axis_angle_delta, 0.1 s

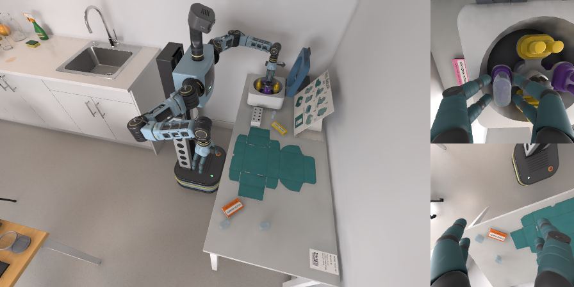R 218 -471 272, 0 0 -100, 34 94 0, 112, tips 19 -66 131, 19 66 131, -19 66 131, -19 -66 131. L 457 454 140, 1 -1 -100, -4 -100 1, 36, tips 18 26 131, 19 -26 131, -19 -26 131, -19 26 130. Base. Camera 403 -987 1094, -16 59 -79, 97 25 -1

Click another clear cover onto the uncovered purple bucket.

right position: 0.0 0.0 0.0; rotation: 0.99 0.15 0.05 0.1; thumb: 0.0 0.0 0.0; index: 0.0 0.0 0.0; middle: 0.0 0.0 0.0; ring: 0.0 0.0 0.0
left position: 0.0 -0.2 2.1; gripper: 3.6; thumb: 0.0 0.0 0.0; index: 0.0 0.0 0.0; middle: 0.0 0.0 0.1; ring: 0.0 0.0 0.1
base: 0.0 0.0 0.0
